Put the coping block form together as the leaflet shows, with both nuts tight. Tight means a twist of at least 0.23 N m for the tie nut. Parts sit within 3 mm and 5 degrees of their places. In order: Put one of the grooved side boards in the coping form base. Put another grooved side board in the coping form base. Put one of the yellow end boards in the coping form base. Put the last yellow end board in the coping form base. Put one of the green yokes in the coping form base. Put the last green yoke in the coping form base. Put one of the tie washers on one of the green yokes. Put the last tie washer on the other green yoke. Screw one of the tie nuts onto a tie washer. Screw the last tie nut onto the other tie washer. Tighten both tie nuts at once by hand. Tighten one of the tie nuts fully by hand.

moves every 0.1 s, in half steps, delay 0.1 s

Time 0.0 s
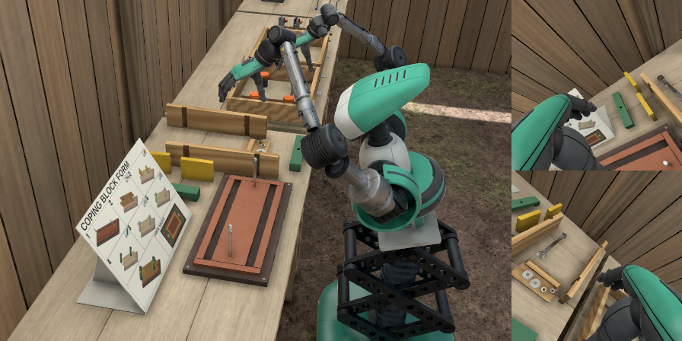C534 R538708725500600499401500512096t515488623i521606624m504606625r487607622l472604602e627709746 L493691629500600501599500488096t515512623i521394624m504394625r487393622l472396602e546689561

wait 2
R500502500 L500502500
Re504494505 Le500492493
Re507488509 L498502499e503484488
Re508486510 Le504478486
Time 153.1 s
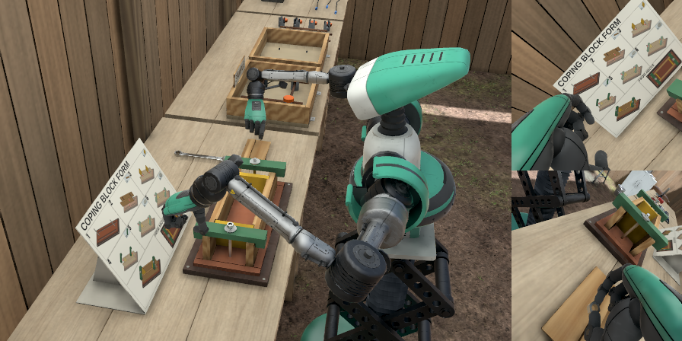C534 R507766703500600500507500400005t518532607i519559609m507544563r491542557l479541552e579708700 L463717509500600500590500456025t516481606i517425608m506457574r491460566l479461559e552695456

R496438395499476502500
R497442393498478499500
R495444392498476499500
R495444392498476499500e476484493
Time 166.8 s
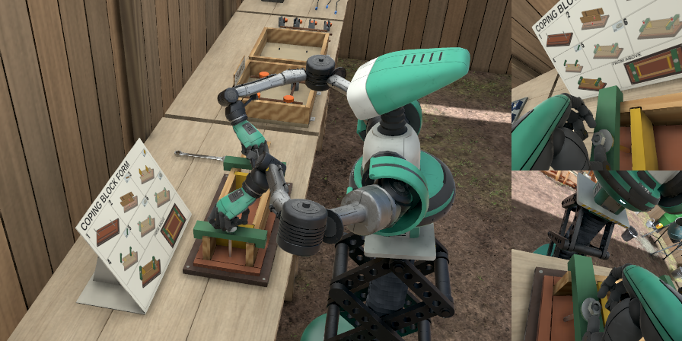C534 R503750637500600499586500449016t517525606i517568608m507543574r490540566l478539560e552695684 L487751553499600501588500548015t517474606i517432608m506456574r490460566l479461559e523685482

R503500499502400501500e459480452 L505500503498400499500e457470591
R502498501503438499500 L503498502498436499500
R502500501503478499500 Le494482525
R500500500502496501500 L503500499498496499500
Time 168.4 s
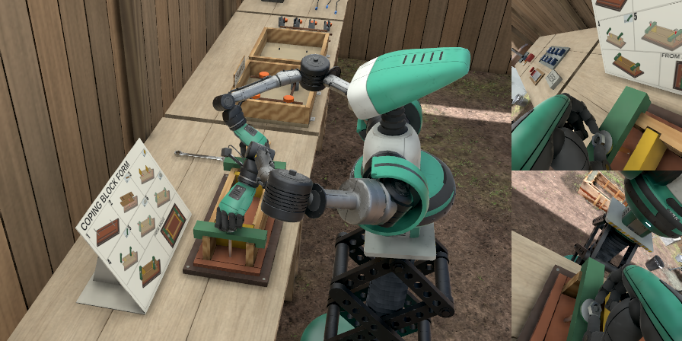C534 R504750637500600500585501447010t517526606i518558609m507543574r490540566l478539560e553693684 L487752552500600500573500568009t517474607i518443609m506456574r490460566l479461559e521678490

R496500502500606500500t501504499i501496497m500500498r500500498l501500498e569500556 L496500500499604497500t501495498i501504497m500500498r500499498l500499499
R495498501499608502500t501507498i502494496m500500497r500500497 L496500502498606499500t501492497i502506495m500500497r500500497l501500497
R496498502499610502500t501507497i502493495m500500497l501500497 L496500502500604500500t500492497m500500497l501499497
R498500503499610502500t501507497i502490495m500500497r500500497e587500545 L495502501501604498500i501507496m500500497r500500497e567542424
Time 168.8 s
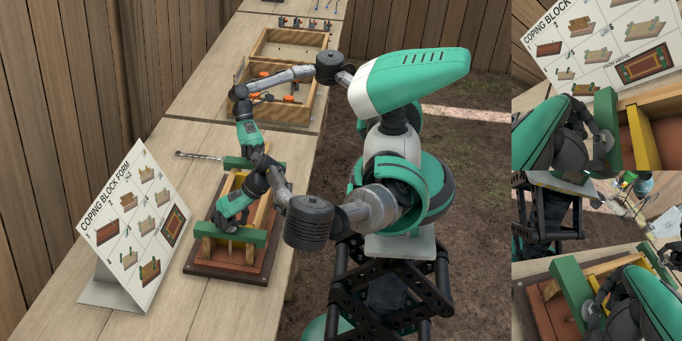C534 R503750637500600501521501402007t518530607i519559609m507543571r490540563l479540557e568694695 L487751553501600499600499497007t517471607i519442608m506456572r490460563l479461557e533684471

R498500503499604502500t500506497m500500497r500500497l500500498 L495502501501600498500i501509496m500500497r500500497l501499498
R501500503499596502500m500500497l500500498 L495502501503594499500m500500497l500500498
R501500503497592501500m500500497r500500497l500500498 L496504502503590499500m500500497r500500497l500500498
R502500501498590499500e553492513 L496502502501586498500e512516488
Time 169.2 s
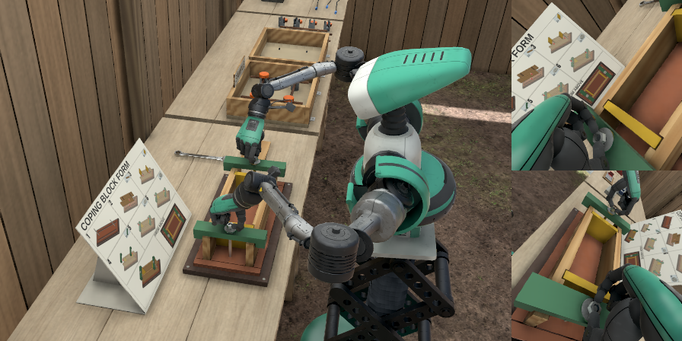C534 R502750638500600500450500414006t518531607i519559609m507543568r490540560l479540555e584694702 L487751553500600499574500432005t517469607i519442608m506456568r490460560l479460554e542691462

R502500501500588500500m500500497r500501497l500501498 L498502503501586498500i501508496m500500497r500499497l500499498
R504500500502586501500 L500502504502586497500
R504500500502586501500m500500497r500501498l500501498e507508504 L500502504502586497500t501496496m500500497l500499498
R504500500500590500500 L501502503502588497500m500499497r499499498
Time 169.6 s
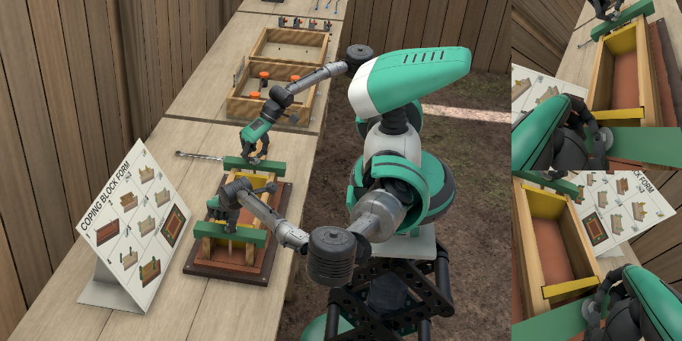C534 R502750639500600500411500455006t518531607i519560610m507543565r490541558l478541553e589693703 L486751554500600499527499404005t517469607i519442608m506456565r490459558l479459552e541692463

R504502500500596500500 L502500504502592497500
R504502500503600499500m500501499r500501499l500501499 L502500504501598498500
R504502500503606499500e413466466 L503500502501602498500e436496564
R503502499503608499500 L504500500501604498500r500498499l500499499
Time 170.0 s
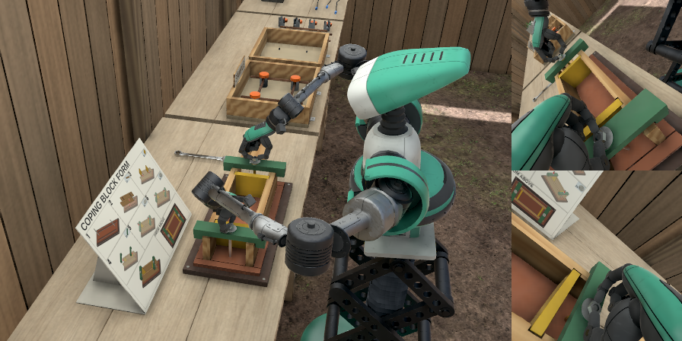C534 R503750639500600499403500525006t518531607i519560610m507544563r490541557l478541552e582692701 L486752554499600500459499409006t518469607i519441609m506455563r490458556l478459551e530693471

R504502498503610499500m500501499r499501499 L504500500499606497500
R504502498503610499500e399478435 L504500500499606497500e447498580
R504502498504610498500e413474431 L504500498500606500500
R504500498504586498500e439474442 L504500498500606500500
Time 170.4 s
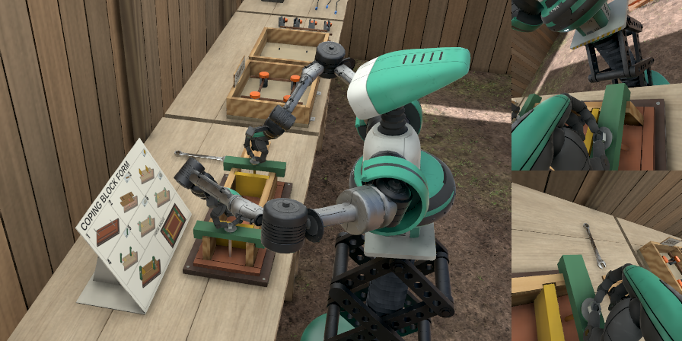C534 R504750639499600499460500592006t519531607i519559610m507545562r490542556l478542551e558684686 L487752554500600500403500474005t518468607i519441609m506455563r490457556l478458551e516692490

R501500498503542499500 L503500495498604499500e473492565
L502500497498580499500
L499498497498540499500
R500500500501500498500t499504497i501490494r500501500
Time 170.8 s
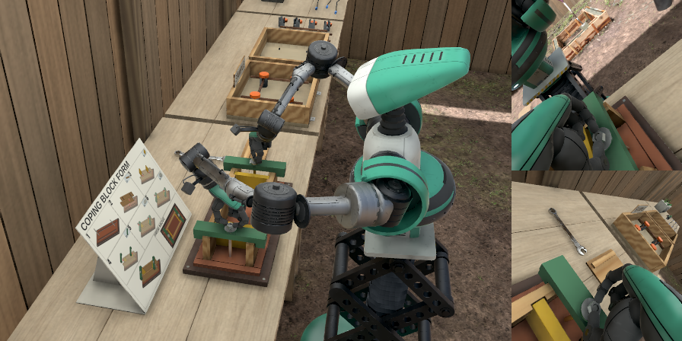C534 R504750638499600500478500598006t519531607i519559610m507545562r490542556l478542551e554682682 L488752554500600500404500529005t517468607i519441609m506455563r490457556l478458551e513691499

Rt498503497 L499500497
Rt498501498i500493496
R501500498500496500500t499500499i500496498 L499500497500496500500t500499499i500505498
R501500498500492500500t500501500i501500500r500499500 L497500498502490501500t501500500i500501500
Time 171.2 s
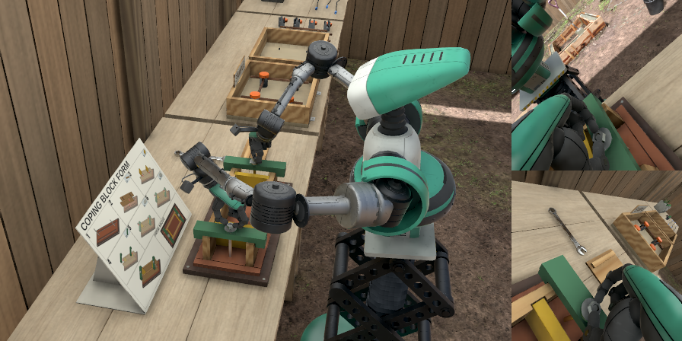C534 R504750638500600500477500597007t518531606i519559609m507545562r490543556l478542551e554682682 L488752554501600500405501530005t517468607i519441609m506455563r490457556l478458551e512691500

R501500498500466500500t501499500i501501500 L496500500501464503500t500501500i500499500
R499500497500428500500t500498500i500502500 L496500500501426503500t500502500i500498500e513504463
R498500499500402500500t500497501i500502500 L495502501502400501500t500503500i500498499
R498498499499394502500t500497500i500503499e588514562 L496500502502392501500t500504500i500498499e534502427
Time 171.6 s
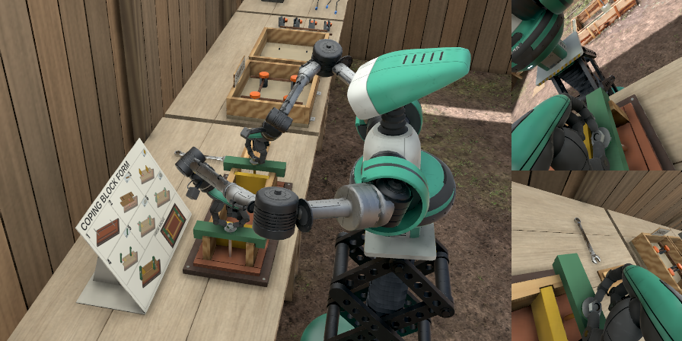C534 R503750638500600500436500577010t519529607i519562610m507545562r490542556l478542551e563683690 L487752554500600500401500485009t517470606i518437609m506455563r490457556l478458551e515693493

R500500500497394501500t499494501i499509498m500499504r500500503l501498502 L497500501502390501500t499506500i499493498m500501504r500502504l500502503
R500498500499392502500t499496499i498508497m500498507r500499504l500499503 L497498501502390501500t500504500i499492499m500502507l500501503
R497498501499394502500t499499500i498505499m500499508r500499508l501498506 L498498499503392499500t500501500i499494499m500502508r500502507l501502506e555500424
R497498501499400502500t499501499i498500499m500499507r500499506 L498498499503396499500i499499500m500500506r500500504l501501503
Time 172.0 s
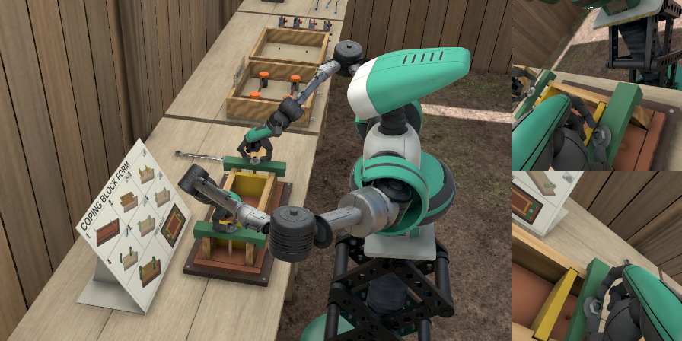C534 R503750638500600501402500518018t518524607i518570608m507543567r490541559l478540554e579688699 L486752554500600499434499425016t517475606i517431608m507457568r490459559l478459553e522693481

R497498501499404502500i499498500m499500505l500500503 L498498499502402501500i500502500m500499505r500500504
R497498501497410501500i500498500r500500502l500500502e528510508 L498500499502408501500r500500502l500500502e533504464
R496498500497414501500m500501502r500500502l500500502 L499500497502410501500r500500502
R496498500497416501500 L500500496502412501500r500500502
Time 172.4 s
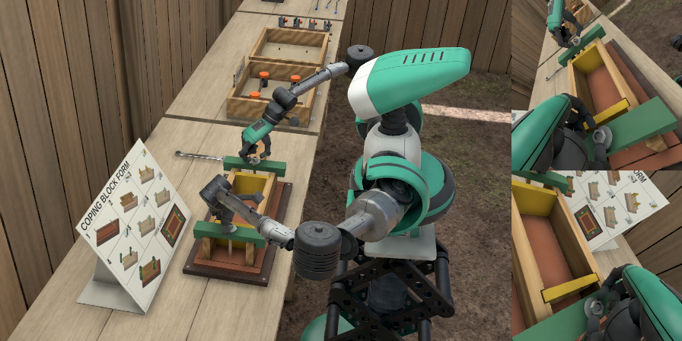C534 R503750638500600501413501451016t517525606i517569608m506543573r490541565l478540558e589693703 L486752554501600499499499400015t517474606i517432608m506456574r490459564l478460557e534693468

R498500499498414499500 L502498497501414503500l500500502e542492474
R498500499500414500500 L501498498501414503500r500501501
R498500499499414502500 L500498500502414501500r500501501e512508491
R499500497500414500500e470510491 L498500499500412500500l501501501e496516500
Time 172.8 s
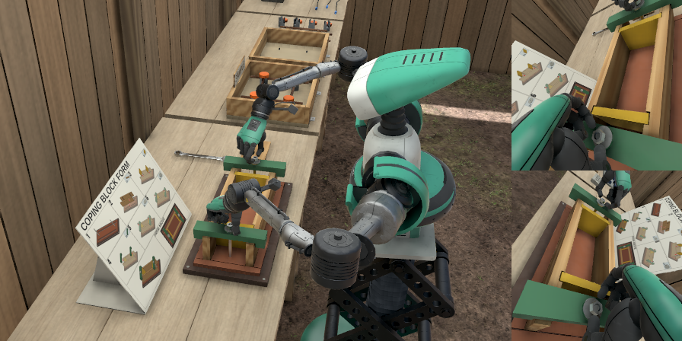C534 R503750638500600500467500406016t517526606i517568608m507544574r490541566l478539559e581694701 L487752553500600500564500424015t517474606i517432608m506456574r490460566l478460559e543693461

R499502497500406500500e467506489 L499502497499404502500e476514513
R498500496501398498500 L501496498501396503500
R500504496502394497500 L503500499501392503500
R500502496501392498500e414500446 L501500498499392502500e424474571
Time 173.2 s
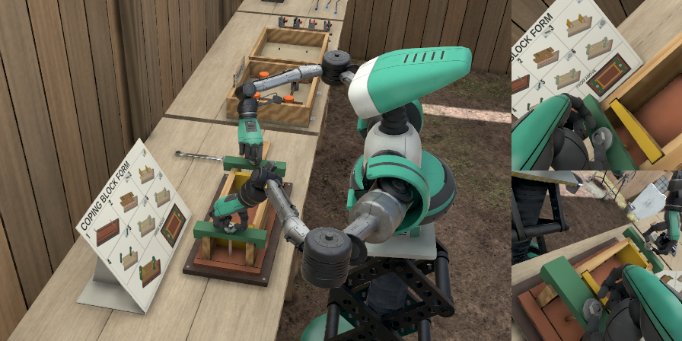C534 R503750637500600500529500404016t517526606i517568608m507544574r490541566l478539559e569695696 L487751553500600501597500477015t517474606i517432608m506456574r490460566l479461560e538694464

R501500498500392500500e425486443 L502498501497392501500e421466588
R502500501500392500500 L502498501497392501500e426468596
R503498499502394501500e444488445 L503496502497392501500e436470599
R503500499502396501500 L506498501498396499500e455458594
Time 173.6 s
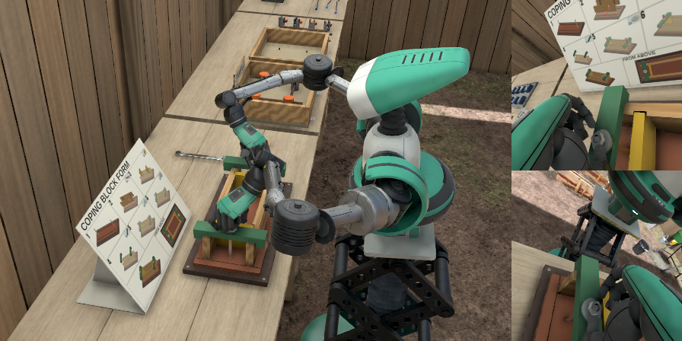C534 R503750637500600499593500463016t517526606i517568608m507544574r490541566l478539559e550694682 L487752553500600501579499562015t517474606i517432608m506456574r490460566l479461560e520687485

R502498501503428499500 L504496500497428501500e477456565
R502500501503470499500 L503496499497470501500
hold
hold
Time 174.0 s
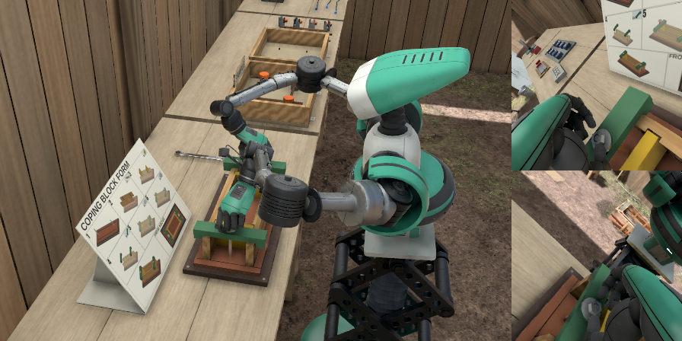C534 R504750637501600499600499495016t517526606i517568608m507544574r490541566l478539559e547693678 L488752553499600500555500583015t517474606i517432608m506456574r490460566l479461560e517682494

R502498501502492501500t500501500i500498500 L500500500499488497500t500498500i500502500e498488515
R502498501502484501500t500504500i500495500e499486495 L498500499501480498500t500495500i500505500e499478521
R502500501 L498500499500488500500
R503500499500504500500t501504500i501495500e503486499 L501498498500502500500i500505500
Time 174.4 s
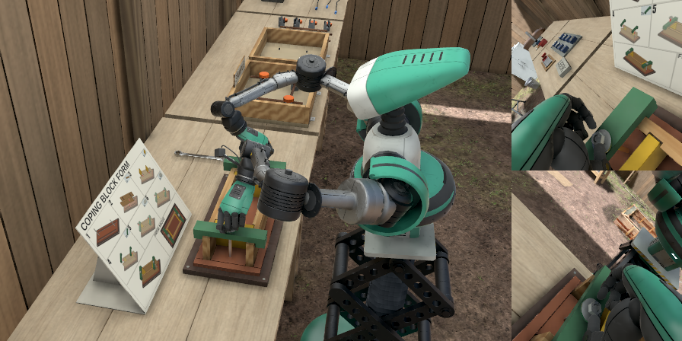C534 R504750637500600500600500501011t517528606i518564608m507544574r490541566l478539559e546691677 L488752553500600500548500588010t517471607i518436608m507456574r490460566l479461560e517679496

R503500499500514500500i501495500e503490502 L501500498500514500500t500503500i501505500
R500498500500522500500t500498500i501495500 L499500497500524500500i501505500
R500500500500538500500t500497500i501495500 L499500497500536500500i501505500
R498500499499554502500i500495500 L500500500500552500500i500505500
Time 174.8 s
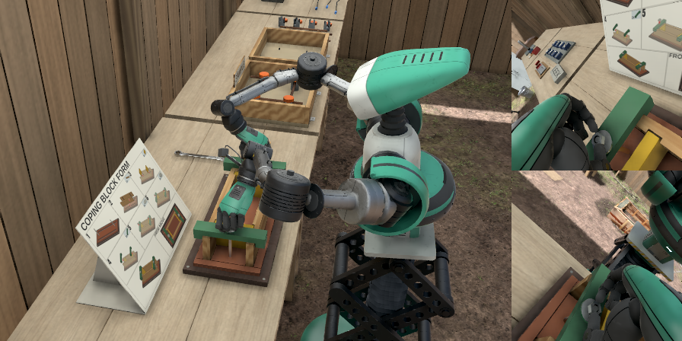C534 R504750637500600500599500489009t517528606i519559608m507544574r490541566l478539559e547690677 L487752552500600500559500581010t517473607i518440608m507456574r490460566l479461560e518679494

R498500499499578502500t500499500i500499500 L497500501498578499500i500505500
R497498501500600500500t500504499i500498498m500500499r500500499 L496500500499600497500t500499499i500501499
R495498501500610500500t500507498i501495497m500500497r500500497l501500498e562506556 L497500501501610498500t500496499i501503498m500500499r500500499l500500499
R495498501499612502500t501509497i501493496 L497502501501612498500t500493497i501505496m500500497r500500497l500500497
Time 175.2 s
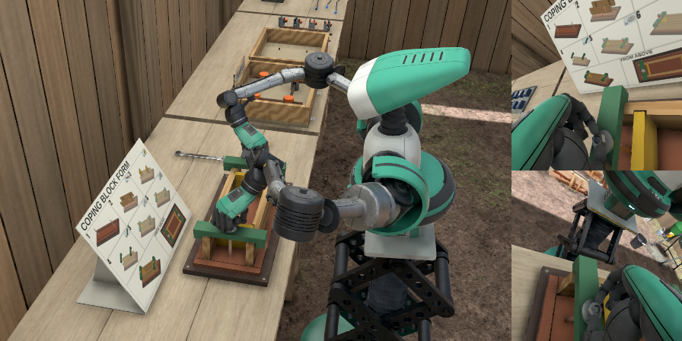C534 R503750637500600501574500432009t517528606i518559608m507544574r490541566l478539559e554693685 L487752553501600500595499532009t517474606i518443608m507456574r490460566l479461560e525681482

R497498501499608502500m500500497r500500497l501500497e584494555 L497502501501610498500t500492497i501507496l501500497
R499498502499604502500t500505497i502491495m500500497r500500497 L496502502501606498500m500500497r500500497
R499498502500596500500m500500497l501500498 L496502502503596499500m500500497r500500497l501499497
R499500502499588502500i502491495m500500497r500500497l500500498 L496502502503588499500m500500497
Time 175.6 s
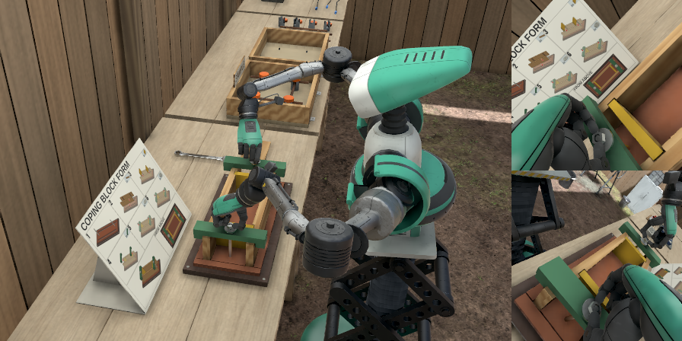C534 R502750637500600501495501400006t518531607i519559609m507544569r490540561l479540556e574693698 L487752553501600499585499447006t517470607i518442608m507456570r490460562l479461556e541690463

R499498502499584502500 L496502502503586499500m500500497r500500497
R502498501499584502500m500500497r500501497l500500498e560492517 L498502503503584499500m500500497r500500497l500500498e505510496
R502498501499582502500 L498502503502584497500e479514511
R502498501500582500500i501491495m500500497r500501497l500501498e527498505 L500502504502584497500m500500497r500499497l500500498e468524518
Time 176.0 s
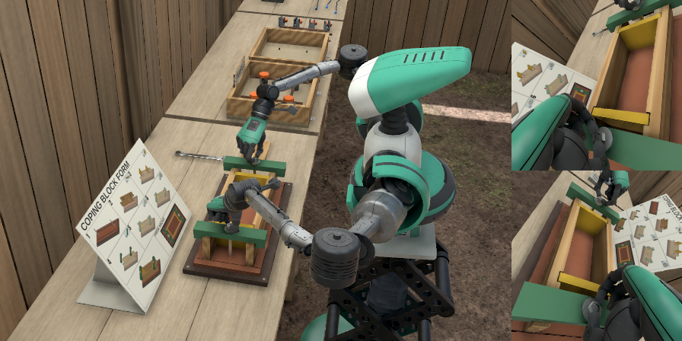C534 R502750638500600500444500417006t518531607i519560609m507544566r490541559l479540554e584692701 L486752553499600499545500411005t517469607i518442608m507456567r490460559l479460554e542692462

R502498501500582500500 L500500504502584497500
R503498499502582501500m500501498r500501498l500501498e510504503 L502500504502584497500
R504498500502586501500 L502500504501588498500m500499498r499499499l500499499
R503498499502590501500 L502500504501592498500
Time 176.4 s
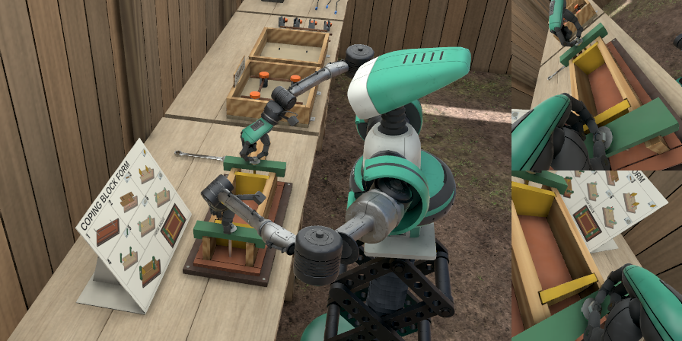C534 R502750639500600500404500473006t518532607i518560609m507545564r490542556l478541551e589693703 L486752554500600499476499403005t518469607i518441608m507456564r490459557l479460552e532696469

R503498499502596501500m500500499r499501499l500501499 L503500502501598498500e440498564
R503500499503604499500 L504500500501606498500r500498499l500499499
R503500499503610499500 L504500500499610497500
R503500499503612499500 L504500500499612497500e450490584
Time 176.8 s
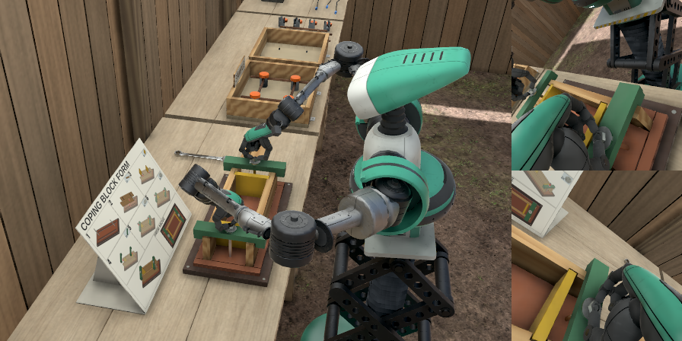C534 R503750639500600499407500538006t518532606i518560609m507545563r490543556l478542551e579689699 L487752554499600500421500438006t518469607i518441608m507455563r490458556l478459551e522696480

R503500499503614499500 L504500498499612497500
R503500499503614499500e407482430 L502500497498612499500e467488574
R503500499503596499500t498503498i502490494e431472435 L502498497498596499500e480478556
R501498498503552499500 L502498497500552500500
